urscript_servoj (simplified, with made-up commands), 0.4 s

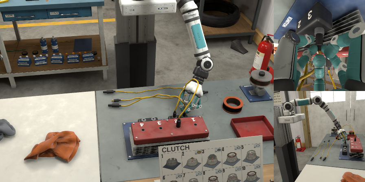R joints -26 76 71 -69 41 93, 724 148 112, 46 -46 -76, 85 -2 53, 26, tips 0 -31 147, 26 -8 108, 10 3 147, 12 -17 93, -6 -9 146. Torso joints 924. Base. Camera 1893 -260 1164, -79 11 -61, 14 99 0
servoj([-0.4492, 1.3191, 1.2417, -1.2109, 0.7207, 1.6173])
rq_move(214)
set_thumb([0.000, -0.031, 0.147])
set_index([0.026, -0.008, 0.108])
set_middle([0.010, 0.003, 0.147])
set_ring([0.012, -0.017, 0.093])
set_little([-0.006, -0.009, 0.146])
set_torso([0.924])
set_base([0.000, 0.000, 0.0000])

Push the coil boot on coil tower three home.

servoj([-0.4513, 1.3202, 1.2442, -1.2061, 0.7168, 1.6159])
rq_move(204)
set_thumb([0.000, -0.032, 0.147])
set_middle([0.015, 0.013, 0.148])
set_little([-0.017, -0.010, 0.147])
set_base([0.000, 0.000, 0.0002])
